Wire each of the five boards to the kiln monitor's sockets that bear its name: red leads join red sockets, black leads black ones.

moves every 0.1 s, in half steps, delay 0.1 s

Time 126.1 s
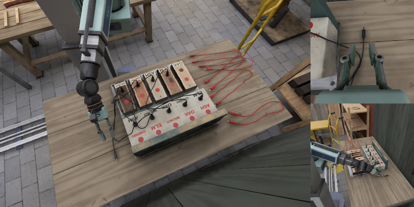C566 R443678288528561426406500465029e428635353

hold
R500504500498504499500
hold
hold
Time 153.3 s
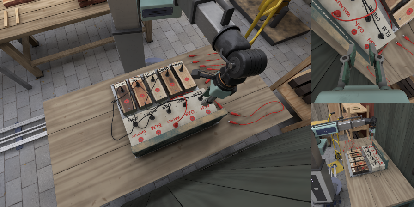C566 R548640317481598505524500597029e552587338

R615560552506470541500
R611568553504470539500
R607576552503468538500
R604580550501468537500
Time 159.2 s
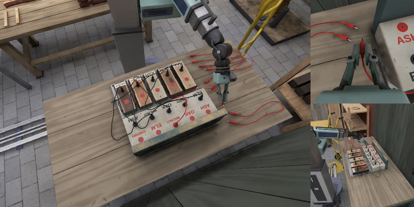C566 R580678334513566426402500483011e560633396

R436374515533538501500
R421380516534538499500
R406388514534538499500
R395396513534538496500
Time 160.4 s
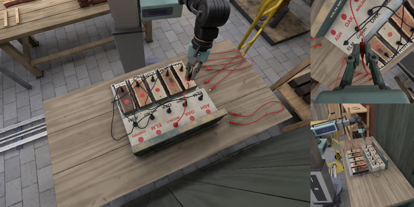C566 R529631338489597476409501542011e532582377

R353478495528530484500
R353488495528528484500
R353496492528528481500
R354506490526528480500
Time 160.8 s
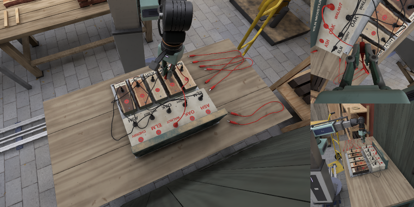C566 R505627337496600493418500557011e510577367

R354516490528530479500
R358530488527530476500
R364544488528530474500
R374560488528530471500
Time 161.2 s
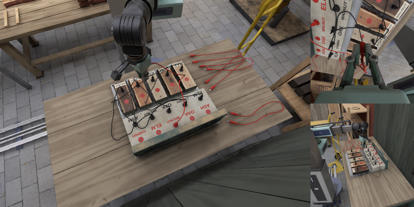C566 R482630335509599508428500569011e485578356

R386580488527528470500
R404598489525528469500
R422614489525526466500
R442628492522526466500
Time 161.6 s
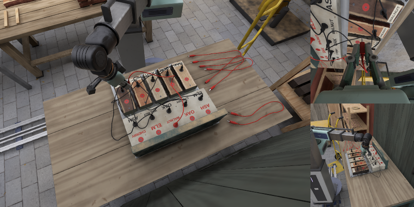C566 R466641333525595519439500579011e459590346

R459638493521524468500
R474628494517520473500
R485604496512514479500
R491570498508508486500
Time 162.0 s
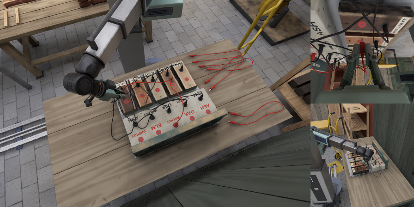C566 R458664332546585526451500587011e442612340

hold
hold
R500504500
hold
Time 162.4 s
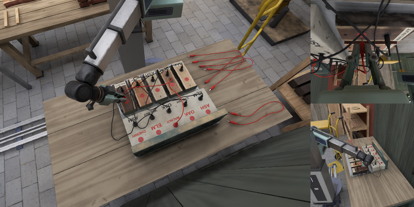C566 R457671332551582527453500588011e438622339

hold
R500504500
R500510500
R500518500
R500524500
R500520500
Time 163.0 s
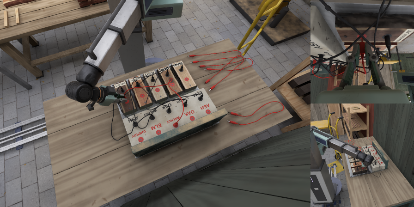C566 R457672332551582527453500588011e438623339

hold
hold
hold
hold
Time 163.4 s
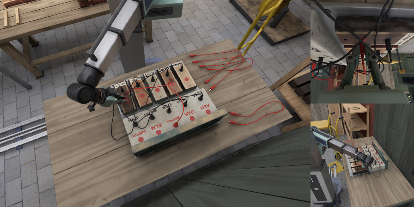C566 R457674332551582527453500588011e438625339

hold
hold
R502518501
R502528501
R500528500
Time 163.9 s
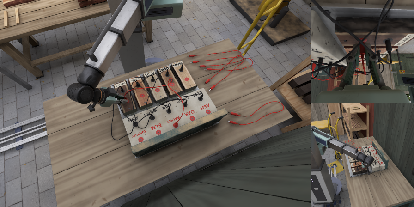C566 R457675332551582527453500588011e438625339

hold
R500506500499500502500
R502498501
R502496501
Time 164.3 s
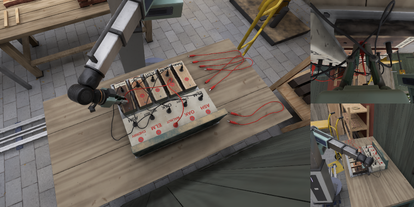C566 R457676332551581527453500588011e438627338

hold
hold
R500496500500500500518
hold
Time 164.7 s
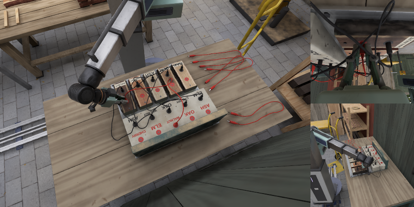C566 R457676332550582527453500588011e439626339

hold
hold
R498498499
R488480496497502503500
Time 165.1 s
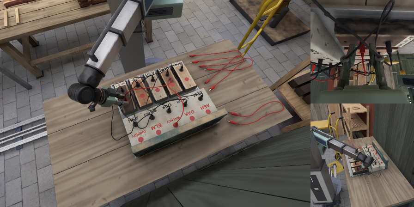C566 R457676332551582527453500588030e438626339

R478456490495506509500
R472422487492510519500
R480398489487516528500
R512392504485518534500
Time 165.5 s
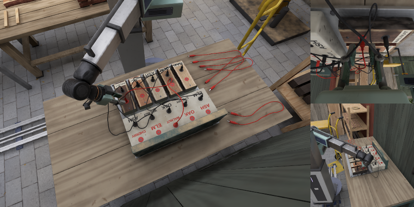C566 R454670330548585524455500589029e437620340

R548402520484520539500
R584424536486518537500
R607444545488518534500
R619462550489514530500
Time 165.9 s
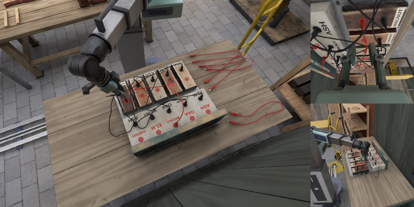C566 R461653333529595511466500594029e450601349

R625474552491514527500
R629482553493512525500
R632488553494510523500
R632494553494510521500
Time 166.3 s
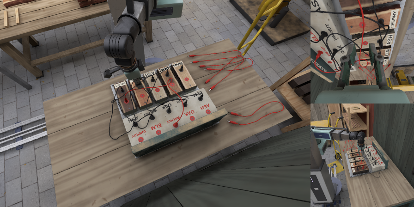C566 R481648342515599505473500596030e475595362

R632498553494510521500
R631502554495508519500
R631504554495508519500
R631506554498508519500
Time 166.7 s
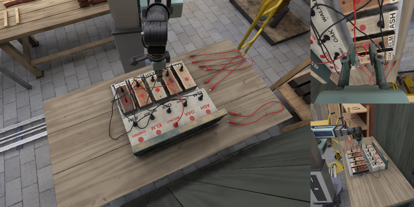C566 R500648350504600501478500597029e499594374

R631510554496508517500
R631514554498508519500
R630516556496508517500
R630520556498508519500
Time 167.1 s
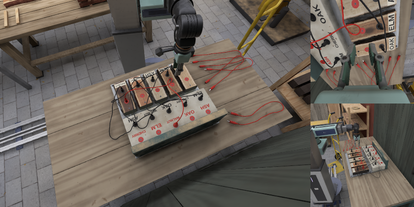C566 R524650360492600499483500598029e521595384

R629522557498506519500
R626526557497506520500
R624528559497506520500
R623534561497508520500
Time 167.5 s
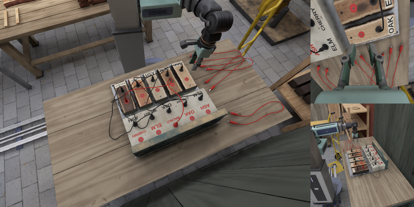C566 R544653369481598497486500599030e542598392

R622538562499508520500
R619544562499508520500
R618548564498506522500
R612554565498506524500
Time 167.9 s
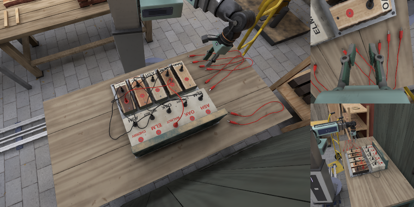C566 R564660379469595497491500600030e564604400

R609562565498508524500
R602572564500508528500
R594578562499510530500
R572572550500508528500
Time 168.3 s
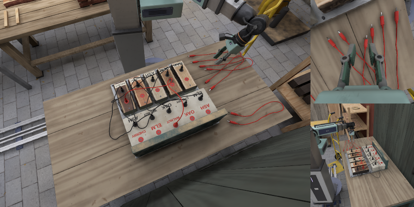C566 R579668389457590497494500600029e585615408

R549560534500508526500
R525538517
R511520509501502508500
hold
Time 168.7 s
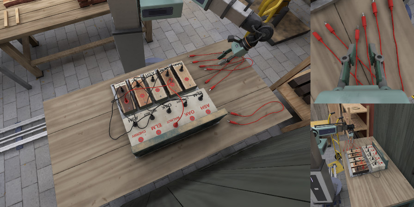C566 R588678395444583499498500600030e601627411

hold
R500500500
hold
R487502500500500503500
R466508501501500508500
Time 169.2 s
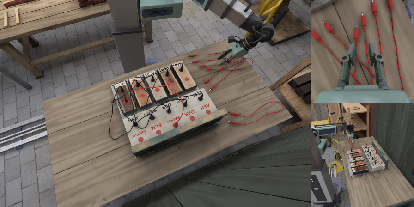C566 R589679396443582499498500600030e602628411

R446514503500500513500
R435518504500500516500
R432522505500500516500
R432526505499500517500
